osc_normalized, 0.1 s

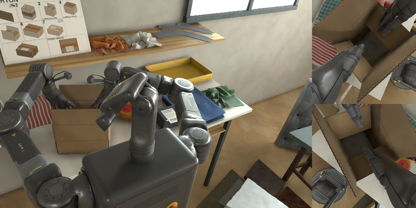R 469 -95 1018, -58 8 -81, 81 16 -56, 27, tips 56 104 75, 27 144 97, 5 148 108, -17 145 97, -40 122 87. L 541 87 1021, -59 15 -79, -63 52 57, 28, tips 55 -104 74, 27 -144 97, 4 -151 106, -18 -143 99, -40 -123 85. Base. Camera -401 267 1805, 65 -47 -60, -52 -85 10

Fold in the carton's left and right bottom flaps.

[-0.002, -0.015, 0.077, 0.000, 0.000, 0.000, 0.41, 0.000, 0.000, 0.000, 0.000, 0.000, 0.000, 0.000, 0.000, 0.000, 0.000, 0.000, 0.000, -0.001, -0.004, 0.010, 0.002, 0.014, 0.076, 0.000, 0.000, 0.000, 0.41, 0.000, 0.000, 0.000, 0.000, 0.000, 0.000, 0.000, 0.000, 0.000, 0.000, 0.000, 0.000, 0.000, 0.000, 0.000, 0.000, 0.000, 0.000]
